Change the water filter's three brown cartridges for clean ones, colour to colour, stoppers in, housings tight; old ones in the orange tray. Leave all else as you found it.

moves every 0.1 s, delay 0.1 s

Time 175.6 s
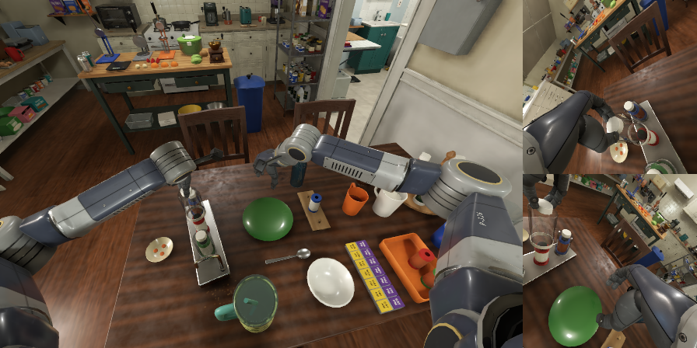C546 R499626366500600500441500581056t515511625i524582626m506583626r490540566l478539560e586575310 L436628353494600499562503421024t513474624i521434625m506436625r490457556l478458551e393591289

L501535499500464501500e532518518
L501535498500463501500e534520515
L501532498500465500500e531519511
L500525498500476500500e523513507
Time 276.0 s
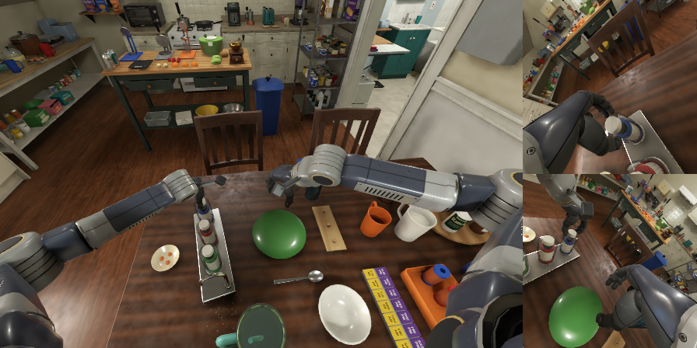C546 R509626349500600500444500583056t516511625i524583626m506582626r490540566l478539559e599571301 L439652364500600500548500412045t515483624i523423626m506424625r490460566l479461559e394597287

L500500499500442501500
L500500499500442501500e551503532
L500500498499442500500
L500499498499443500500
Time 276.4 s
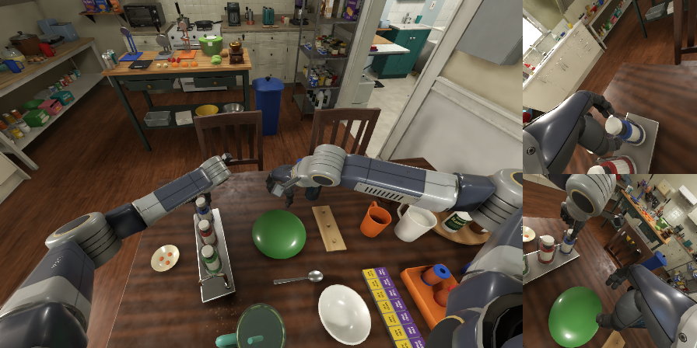C546 R509626348500600500444500583056t516511625i524583626m506582626r490540566l478539559e599571300 L439652364500600500598500482045t515483624i523423626m506424625r490460566l479461559e414599300

L501500498499446500500e549490522
L501500498500456500500
L500499498500477500500
L499499497500494500500
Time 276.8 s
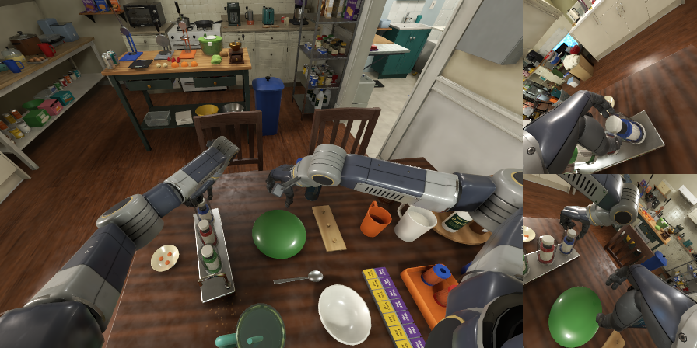C546 R509626348500600500444500583056t516511625i524583626m506582626r490540566l478539559e598571300 L439652364500600500590500543045t515483624i523423626m506424625r490460566l479461559e429596306

hold
hold
hold
hold
L498500500
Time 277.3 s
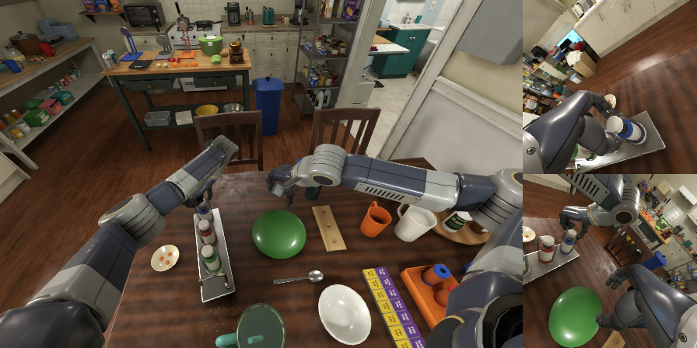C546 R509626348500600500444500583056t516511625i524583626m506582626r490540566l478539559e599571300 L439652364500600500590500543045t515483624i523423626m506424625r490460566l479461559e429596306

hold
hold
hold
Lt500493500i500507500m500507500
L500500499500501500500t500488500i500513500m500512500
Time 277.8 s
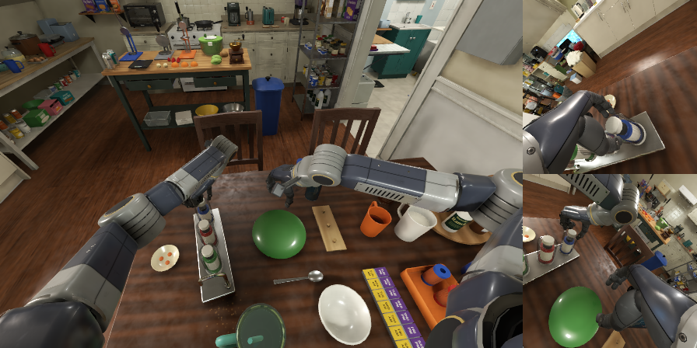C546 R509626348500600500444500583056t516511625i524583626m506582626r490540566l478539559e599571300 L439652364500600500590500543042t515482624i523425626m506425625r490460566l479461559e429596306

L500500499500502500500t500488500i500513500m500512500
L499500498500505500500t500489500i500506500m500505500
L499500499500523500500t501493498i499505498m500504498
L499500499500542500500t502476491i498513495m499511494r500500498l500499498e466509486
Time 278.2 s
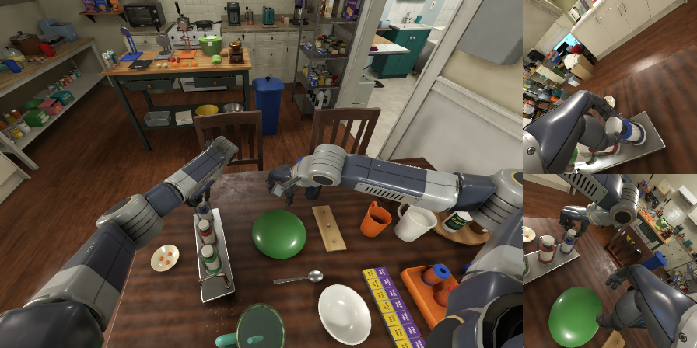C546 R509626348500600500444500583056t516511625i524583626m506582626r490540566l478539559e598571300 L439652364500600499596500527027t515475625i524433626m507432626r490460566l479461559e425597305

L499500499500552500500t504462482i497521492m499519491r500500497l501500497
L499500499500556500500t505458480i497522492m499520491l501500497e453503478
L499499499501557500500t505458480i497523492m499521491r500500497l501499498
L499499499500557500500t504458480r500500497l501500498e452495471
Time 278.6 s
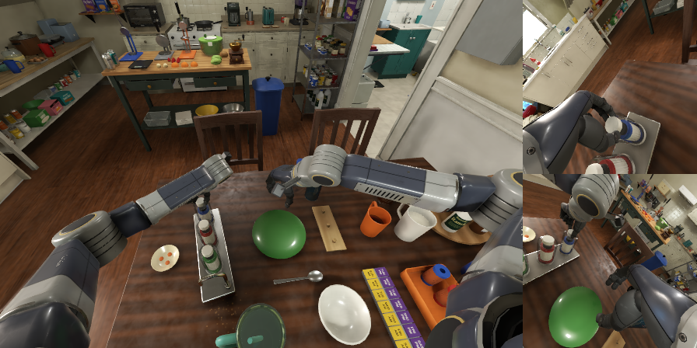C546 R509626348499600500444500583056t516511625i524583626m506582626r490540566l478539559e599571300 L439653364500600500585500447024t516473624i523434625m505434625r490460563l479461556e405600295

L499500499500557500500i498523491m500520491l500500498
L499500499500557499500i498524491r500500497l500500498e459487469
L499500499500552499500
L500500499500546499500t503459480i496523491r500499497l500499498e475478483
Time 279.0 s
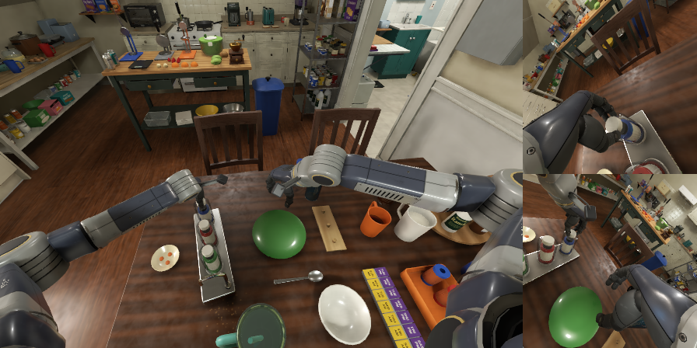C546 R509626349500600500444500583056t516511625i524583626m506582626r490540566l478539559e599571300 L439653364499600500516500401024t516473624i525434626m506434625r490460559l479460554e388595281

L501500499500542500500e481472492
L500500499500537500500
L500500499499533499500t503459480r500499499l500499499
L499500499499531499500
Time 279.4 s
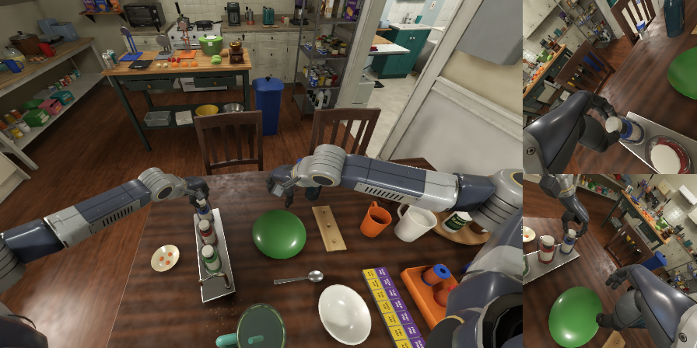C546 R509626348500600500444500583056t516511625i524583626m506582626r490540566l478539559e599571300 L439653364499600500459500409024t515473624i525435625m506434625r490459557l478459552e382585279

L499500500500531500500
L500500500500532500500r499499499l500499499
L500499500500533499500
L500499500500535499500
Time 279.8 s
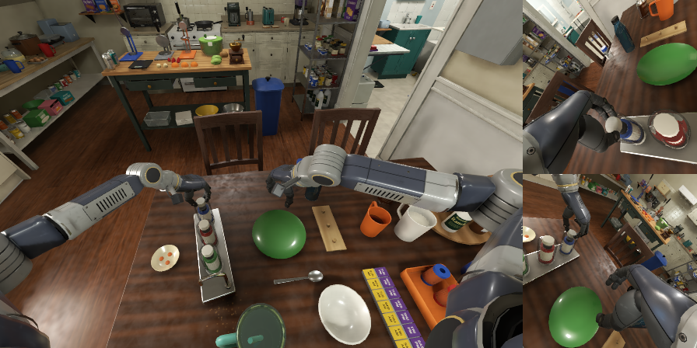C546 R509626348500600500444500583056t516511625i524583626m506582626r490540566l478539559e599571300 L439653364500600500421500438024t515473624i525435625m506434625r490458556l478458551e384589281

L500500500500541500500
L500500499500547501500
L500500499500547501500
L500500500500543500500
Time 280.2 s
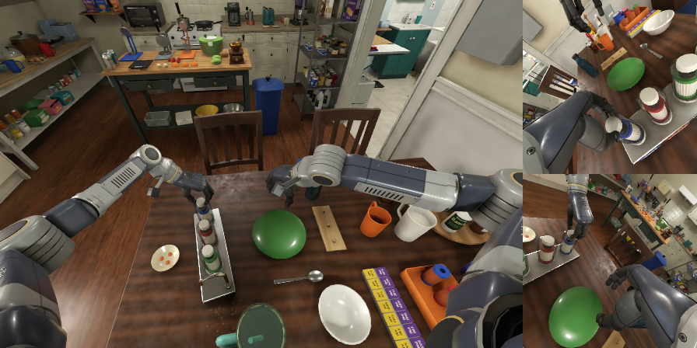C546 R509626348500600500444500583056t516511625i524583626m506582626r490540566l478539559e599571300 L439653364500600500400500500024t514473624i525435625m506434625r490458556l478458551e397590294

L500500499500539500500
L500499499500526501500
L500499499500511501500
hold
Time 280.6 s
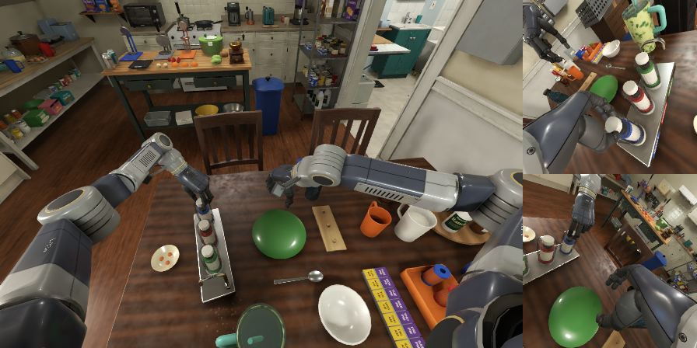C546 R509626348500600500444500583056t516511625i524583626m506582626r490540566l478539559e599571300 L439653364501600499408501539024t514473624i525435625m506434625r490458556l478458551e411586304

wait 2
Lt506459480r500499500
hold
L501499498
hold
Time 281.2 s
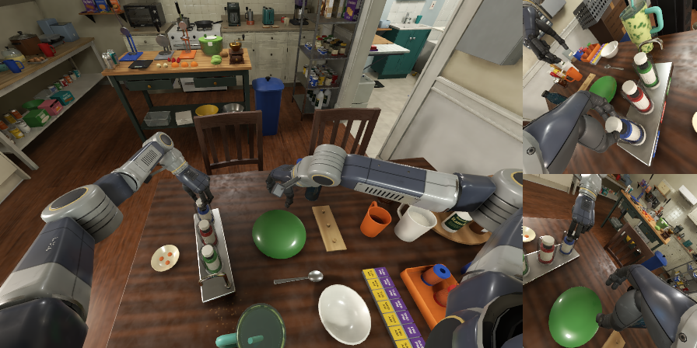C546 R509626348500600500444500583056t516511625i524583626m506582626r490540566l478539559e599571300 L439653364500600500408500539024t515473624i525435625m506434625r490457556l478458551e411586304

hold
L501498498501499500500t503473490i496515495m500513495
L501498498501498500500t500495499i499503499m500502499
L500498498500498500500t500501500i500499500m500499500
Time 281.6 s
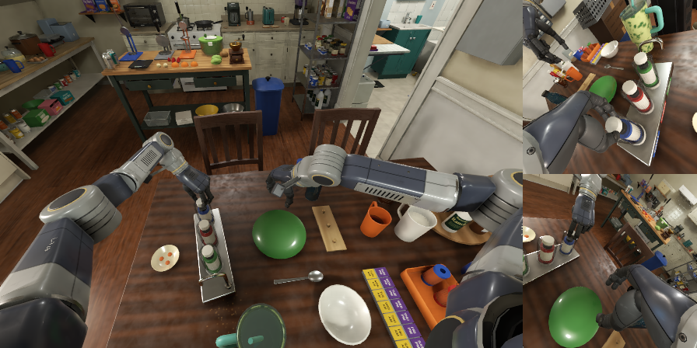C546 R509626348500600500444500583056t516511625i524583626m506582626r490540566l478539559e599571300 L439653364500600500407500538025t515474624i525435625m506434625r490457556l478458551e410587303

L500498499500496500500t500502500i501497500m500498500e498497500
L500499499500482500500t500503500i501497500m500497500e478502487
L500499498500467500500t500505500i500494500m500494500r500501501l500501501
L499499497500459500500t501508500i499491500m500492500r500500503l501502504
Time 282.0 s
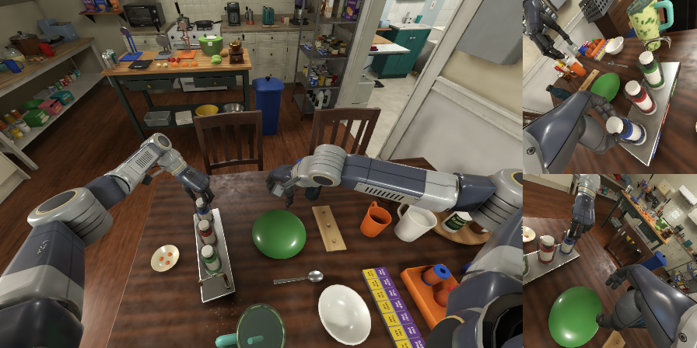C546 R509626348499600500444500583056t516511625i524583626m506582626r490540566l478539559e598571300 L439653364500600500402500519031t514477624i526431626m506430625r490457556l478458551e400588296

L499499498500454500500t501506500i498493500r500502506l500501503e463510463
L500499499500452500500t501503500m500497500r500501503l501502505
L502499499501457499500i499500500r500503504l500500503
L502499499501463499500t500499500r500502503l500500503e483493482
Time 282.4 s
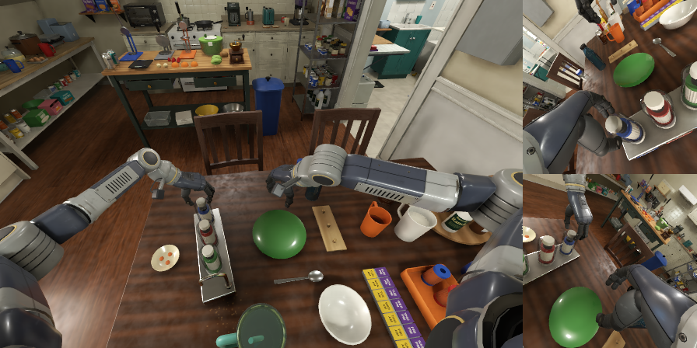C546 R509626348500600500444500583056t516511625i524583626m506582626r490540566l478539559e599571300 L439653364499600500412499452045t515483624i524423626m506424625r490459561l478460556e386591282

L501499499500466500500r500501503l500500502e488490489
L501499499500467500500r500500502
L501499499500468500500
L500499499500469500500r500499502l501500501
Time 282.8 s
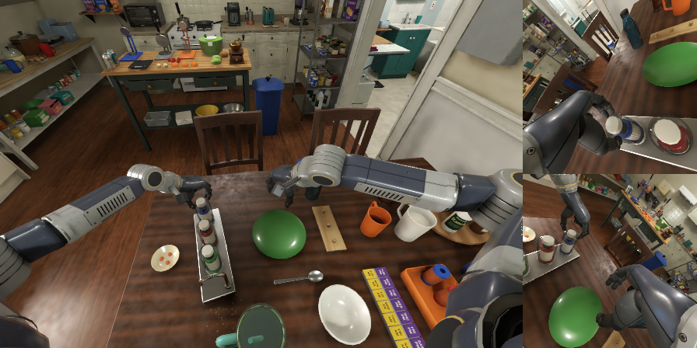C546 R509626348500600500444500583056t516511625i524583626m506582626r490540566l478539559e599571300 L439653364499600500447500415044t515483624i524424626m506424625r490461565l478460558e382587278

L501500499500469500500
L501500499500465500500
L500499500500459500500l500501501
L500498500501455500500
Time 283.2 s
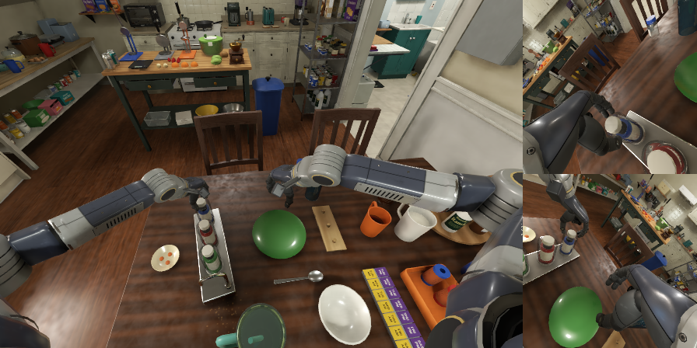C546 R509626348500600500444500583056t516511625i524583626m506582626r490540566l478539559e599571300 L439653364500600499496499400044t515483624i524424626m506424625r490460566l479460559e386592280

L500499500501449500500e531516526
L500500500500444500500
L500499500499442501500e547509535
L500500499499442501500
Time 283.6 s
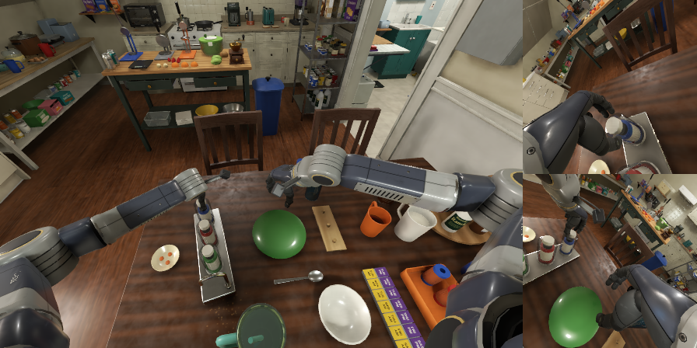C546 R509626349500600500444500583056t516511625i524583626m506582626r490540566l478539559e599571300 L439653364501600500568500426044t515483624i524424626m506424625r490460566l478461560e401598292

L500500498500442501500e552501530
L500500497499442500500
L500499498499445500500
L501500498500450500500
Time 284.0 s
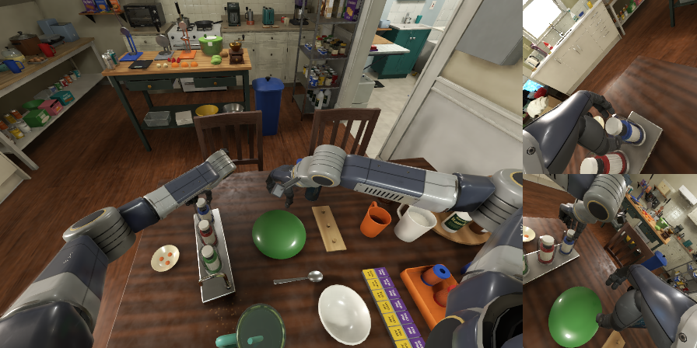C546 R509626348500600500444500583056t516511625i524583626m506582626r490540566l478539559e599571300 L439653364500600500600500506044t515483624i524424626m506424625r490460566l478461560e423598303

L501500498500468500500
hold
L498499498500498500500
R499499498
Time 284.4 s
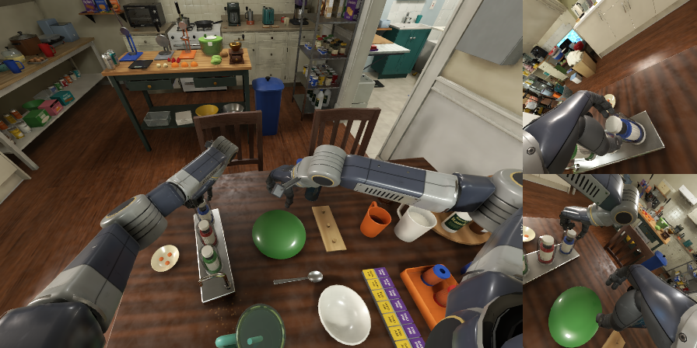C546 R509626348500600500444500583056t516511625i524583626m506582626r490540566l478539559e598571300 L439653364500600500590500543044t515483624i524424626m506424625r490460566l478461560e430596306

hold
Lt500497500i500504500m500504500
L500500499500501500500t500488500i500512500m500512500
L500500499500502500500i500513500m500512500
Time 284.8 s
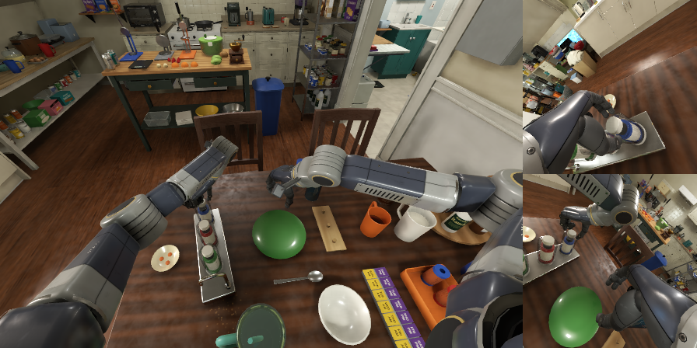C546 R509626348500600500444500583056t516511625i524583626m506582626r490540566l478539559e599571300 L439653364500600500590500543040t515481624i524426626m506426625r490460566l478461560e430596306

L499500498500502500500t500489500m500512500
L500499498500504500500t500496499i499504499m500503499
L500500499500521500500t502478493i498511496m499510495r500500497l501499498e482503495
L500500500500541500500t503462483i497519492m499517490
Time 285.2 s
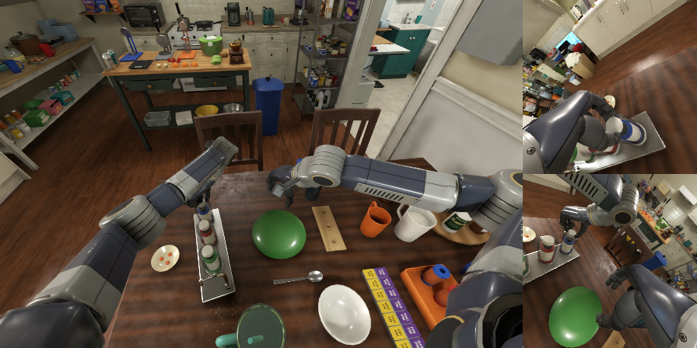C546 R509626348500600500444500583056t516511625i524583626m506582626r490540566l478539559e599571300 L439653364500600499593500536027t516475625i524433626m506433626r490460566l478461560e426597305

L499500499500552500500t504458480i497523491m499520490r500500497l501500497
L499499499501556500500t504458480i497525491m499522490r500500497l500500497e452503478
L499499499500557500500i497524491r500500497
L499499499500557500500r500500497l500500498e452494472
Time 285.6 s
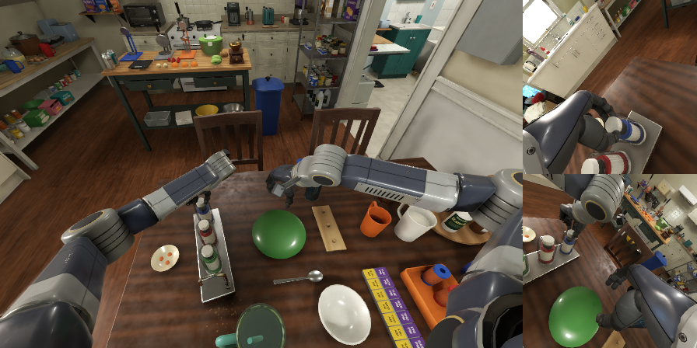C546 R509626348499600500444499583056t516511625i524583626m506582626r490540566l478539559e599571300 L439653364500600500591500458023t516473624i524434626m504434625r490460562l479460556e406599295

L500500499500557499500t503458479r500500497l501499498
L500500499500557499500e458488468
L500500499500553500500r500499497l500499498
L500500499500547500500e474478482
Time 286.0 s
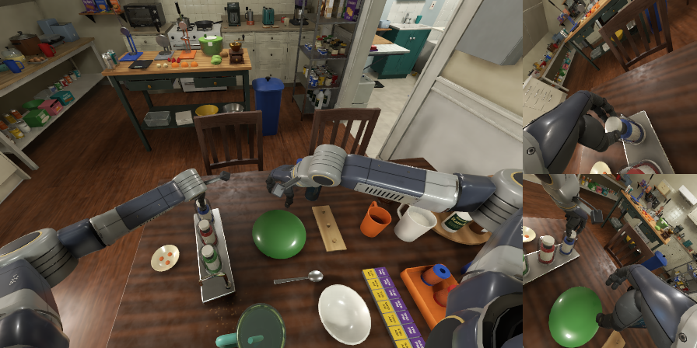C546 R509626348500600500444500583056t516511625i524583626m506582626r490540566l478539559e599571300 L439653364500600499527500404023t516472624i525434626m503435625r490460559l479459554e388594282

L500500499500542499500e481473491
L500500499500537499500r500499499l500499498
L500500499500533499500
L499500499500531500500
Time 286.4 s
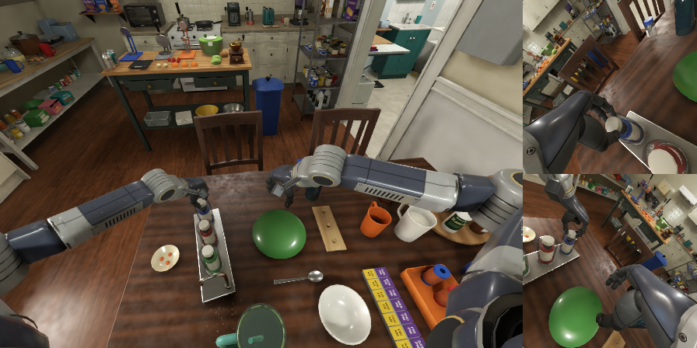C546 R509626348500600500444500583056t516511625i524583626m506582626r490540566l478539559e599571300 L439653364499600500466500406023t516472624i525434626m503435625r490459557l478459552e382585279

L499500500500531500500t502459480m503521490r499499499
L500500500499532500500
L500499500499533499500
L500500499500534499500
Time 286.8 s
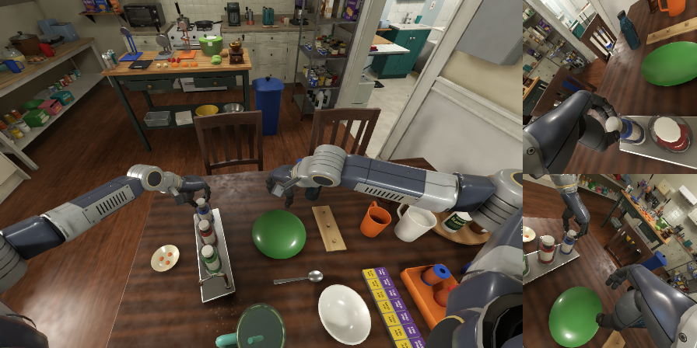C546 R509626348500600500444500583056t516511625i524583626m506582626r490540566l478539559e599571300 L439653364499600500426499433024t514473624i526435625m508433626r490458556l478458551e384589281

L500499499500540500500e526515523
L500500499500547501500
L500500499500547500500t506459480m497522490r500499500
L500500499500543500500
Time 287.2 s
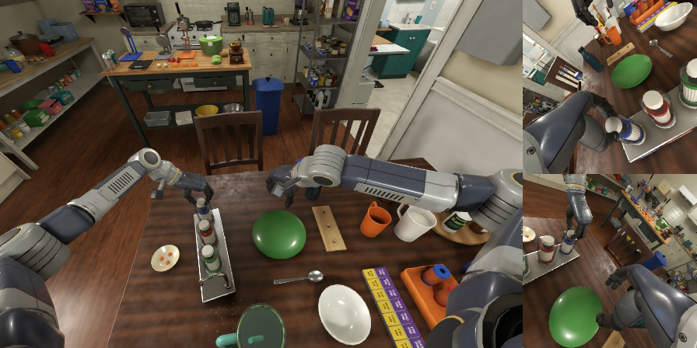C546 R509626348500600500444500583056t516511625i524583626m506582626r490540566l478539559e599571300 L439654364500600500401500490023t512473624i526435625m508433626r490458556l478458551e397592293

L500500499500540501500t507458480
L501499499500528501500
L501499499500512501500
hold
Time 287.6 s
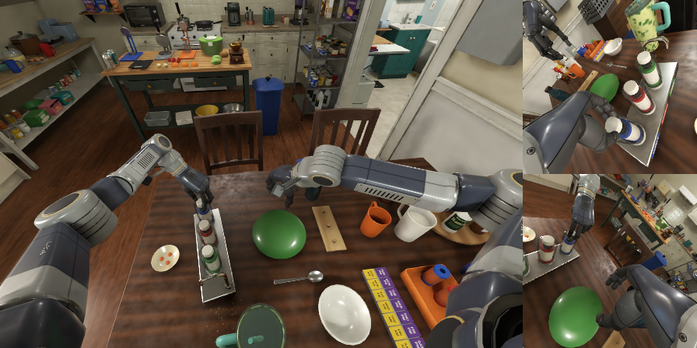C546 R509626348500600500444500583056t516511625i524583626m506582626r490540566l478539559e599571300 L439654364500600500407501538023t513473624i526435625m506433625r490457556l478458551e411587303

Lt507458479i495524490
Lt507461483i495521492m499520491
Lt503481494i497510497m500510496
L501499498501499500500t500501500i499499500m500499500
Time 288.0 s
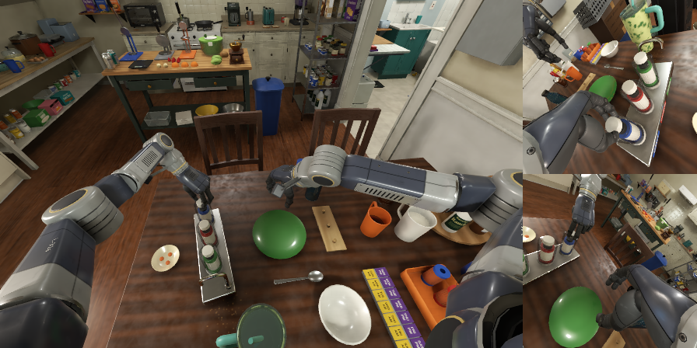C546 R509626348500600500444500583056t516511625i524583626m506582626r490540566l478539559e599571300 L439654364500600500408500538023t513473624i526435625m506433625r490457556l478458551e412587304

L500499499501498500500t500501500i500498500m500498500
L500499499500498500500t500502500i500497500m500497500
L500499499500486500500t500502500i500496500m500496500
L500499499500470500500t501509500i499491500m500491500r500501502l500501501e464510475
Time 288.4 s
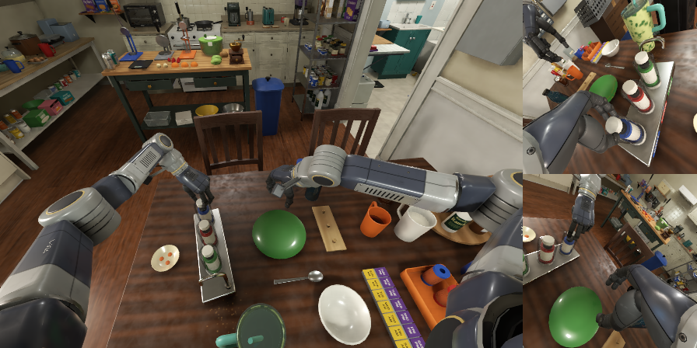C546 R509626348500600500444500583056t516511625i524583626m506582626r490540566l478539559e599571300 L439654364500600500406500534030t513476624i526432626m506431626r490457556l478458551e407589301

L499499497500461500500t501509500m500493500r500502506l501502505
L499499497500456500500t501506500i498494500r500501504l500501504e462513463
L500499498501452500500t501501500r500503504l501502504
L501499499501454499500i499500500r500502504l501502503e473504467
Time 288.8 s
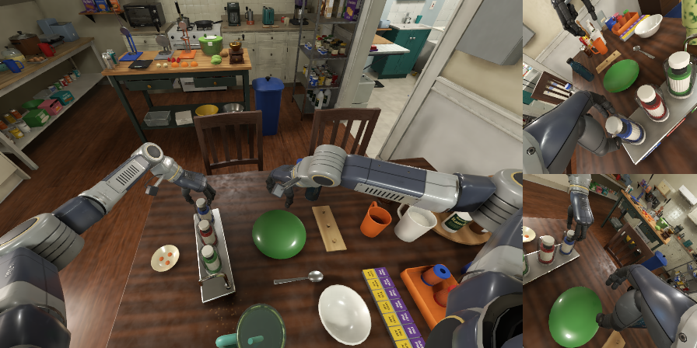C546 R509626348500600500444500583056t516511625i524583626m506582626r490540566l478539559e599571300 L439653364499600500404499473046t514484624i525424626m506423626r490459561l478460555e390594285

L502499499500459499500t501499500l501501503
L502499499500463500500
L501499499500464500500t500499500r500499502l500500501e492497491
L501499499500465499500l500500501
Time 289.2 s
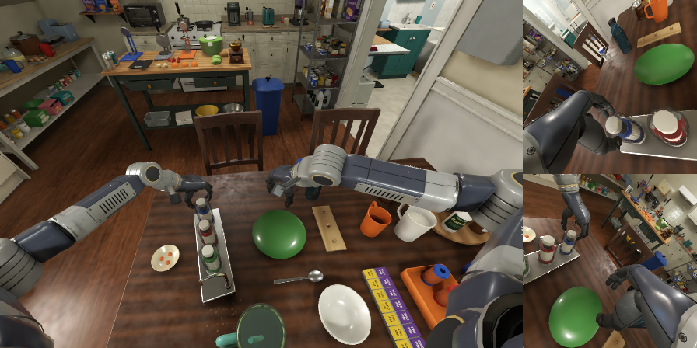C546 R509626348500600500444500583056t516511625i524583626m506582626r490540566l478539559e599571300 L439654364499600500437499423045t515483624i524424626m506423626r490461565l479461558e383592277

L501500499500466499500l500500501
L501500499500465500500
L500499499500461501500
L500498500500457500500
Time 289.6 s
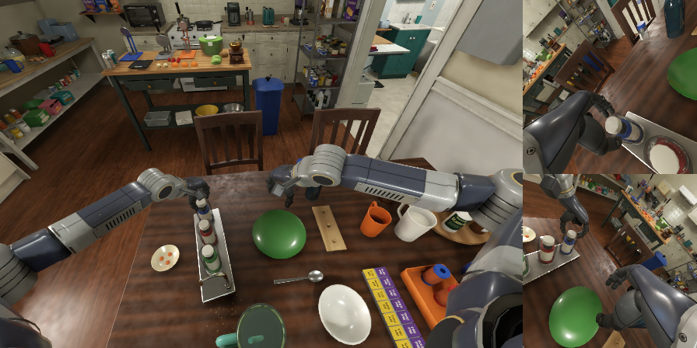C546 R509626348500600500444500583056t516511625i524583626m506582626r490540566l478539559e599571300 L439653364500600499485499401044t515483624i524424626m506423626r490460566l479461559e386596278

L500499500500453500500e526517520
L500500500500447501500
L499500500500443501500e543509534
L500500499500442501500
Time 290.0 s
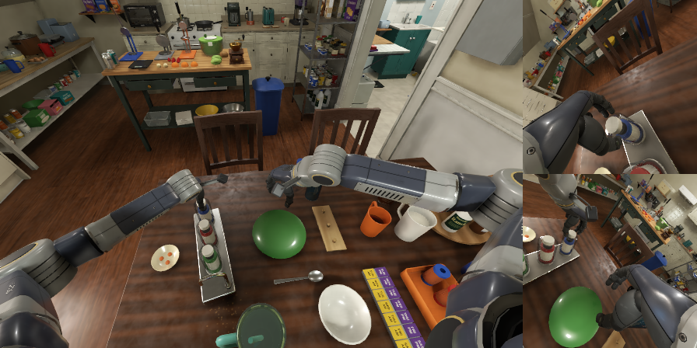C546 R509626348500600500444500583056t516511625i524583626m506582626r490540566l478539559e599571300 L439653364501600500556500417044t515483624i524424626m506423626r490460566l479461559e399602288

L500499499499442501500e550501533
L500500498499442500500
L500500498499444500500e550491527
L500500497499446500500
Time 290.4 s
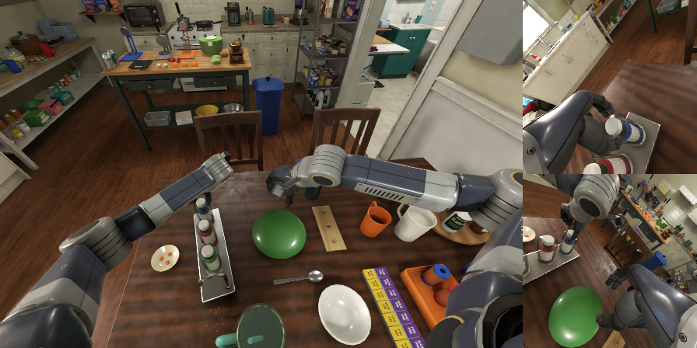C546 R509626348500600500444500583056t516511625i524583626m506582626r490540566l478539559e599571300 L439653364501600500600500491044t515483624i524424626m506423626r490460566l479461559e420602301

L500499497500456501500
L501499497500477501500
L500499498500494500500
hold
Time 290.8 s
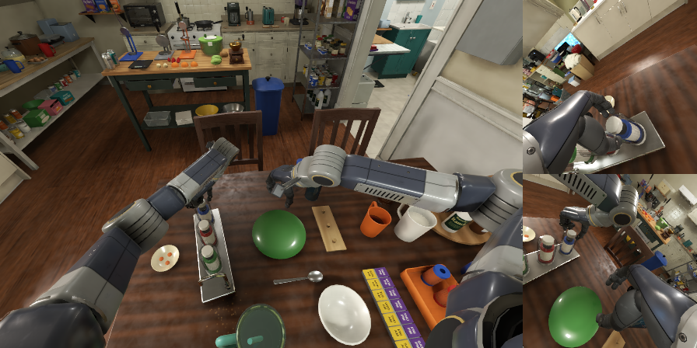C546 R509626348500600500444500583056t516511625i524583626m506582626r490540566l478539559e598571300 L439653364500600500591500541044t515483624i524424626m506423626r490460566l479461559e431598305

hold
hold
hold
L499500499
hold
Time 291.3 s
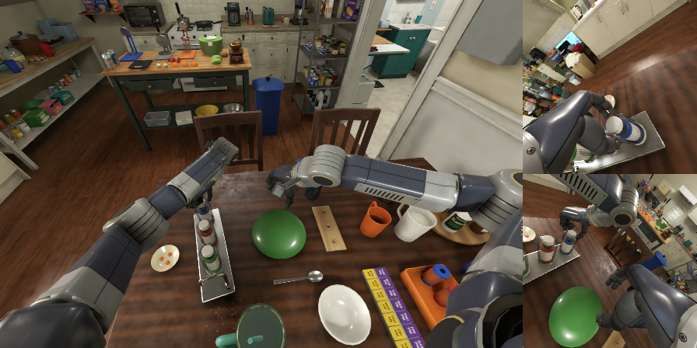C546 R509626348500600500444500583056t516511625i524583626m506582626r490540566l478539559e599571300 L439654364500600500591500541044t515483624i524424626m506423626r490460566l479461559e431598305

hold
Lt500497500i500503500m500503500
L499500499500501500500t500489500i500512500m500511500
L499500499500502500500t500488500i500513500m500513500
L500499499500505500500t500489500i500512500m500513500
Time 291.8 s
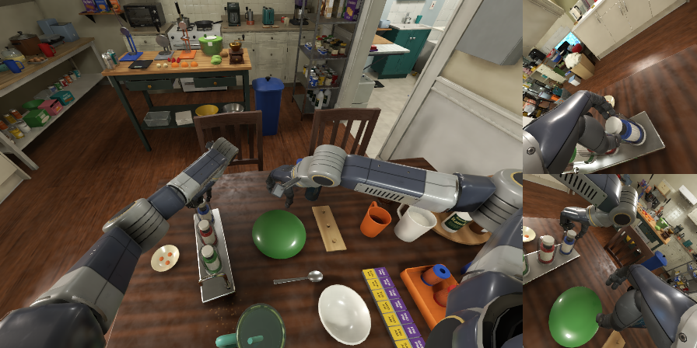C546 R509626348500600500444500583056t516511625i524583626m506582626r490540566l478539559e599571300 L439654364500600500592500539028t515475625i524433626m506432626r490460566l479461559e430599305

L499499499500523500500t500500499i499503499m500501499
L499500499500542499500t501483495i498509497m499508496r500500499l500499499e464511485
L500500499500552499500t503467487i497516494m499515492r500500497l501499498
L500499499500556500500t505456479i497522491m499520490l501499497e453506476
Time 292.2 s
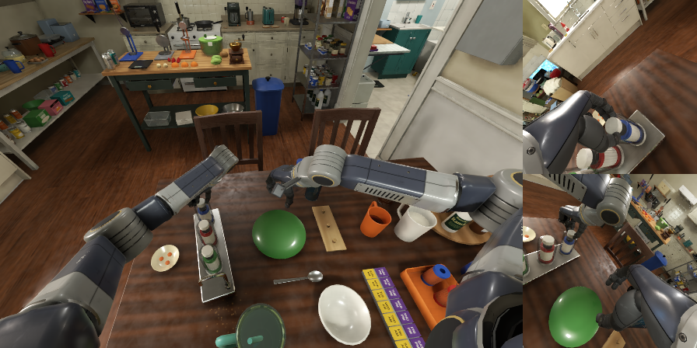C546 R509626348499600500444500583056t516511625i524583626m506582626r490540566l478539559e599571300 L439654364500600499599500486025t516474624i524435626m506434625r490460565l479461558e417603299

L500499498501557500500i497522491r500500497
L499499498500557500500i497523491m500520491r500500497l500500498e453498470
L499499499500557500500t504458480i496523491r500500497l500500498
L499499499500556500500m499521490r500500497l500500498e459489469
